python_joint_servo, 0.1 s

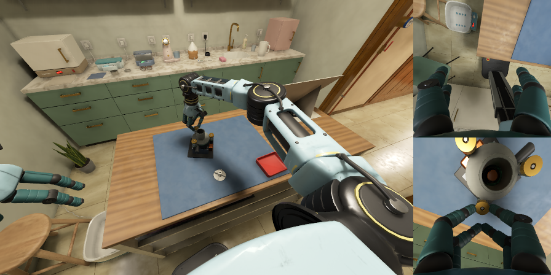R joints 92 25 -103 50 -80 82 97, 620 -229 117, 0 0 -100, -29 96 1, 19, tips 19 -17 131, 19 18 131, -19 5 127, -19 -7 127. L joints 130 63 -103 126 -63 98 -27, 353 214 295, 0 0 -100, 0 -100 0, 112, tips 19 66 131, 19 -66 131, -19 -66 131, -19 66 131. Torso joints 745. Base. Head -28 47. Camera 126 -37 585, 60 -33 -73, -47 -88 0
right.servo_j([1.611, 0.443, -1.796, 0.878, -1.404, 1.432, 1.700])
right.gripper.move(0.019)
right.move_thumb(0.019, -0.017, 0.131)
right.move_index(0.019, 0.018, 0.131)
right.move_middle(-0.019, 0.005, 0.127)
right.move_ring(-0.019, -0.007, 0.127)
left.servo_j([2.265, 1.100, -1.803, 2.199, -1.092, 1.706, -0.475])
left.gripper.move(0.112)
left.move_thumb(0.019, 0.066, 0.131)
left.move_index(0.019, -0.066, 0.131)
left.move_middle(-0.019, -0.066, 0.131)
left.move_ring(-0.019, 0.066, 0.131)
torso.move(0.745)
base.move(0.000, 0.000, 0.000)
head.move(-0.494, 0.812)

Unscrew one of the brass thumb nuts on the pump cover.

right.servo_j([1.611, 0.464, -1.782, 0.948, -1.431, 1.431, 1.225])
right.gripper.move(0.004)
right.move_thumb(0.019, -0.004, 0.126)
right.move_index(0.019, -0.003, 0.122)
right.move_middle(-0.019, -0.003, 0.123)
right.move_ring(-0.019, 0.002, 0.124)
left.servo_j([2.266, 1.100, -1.802, 2.200, -1.092, 1.706, -0.473])
head.move(-0.491, 0.812)
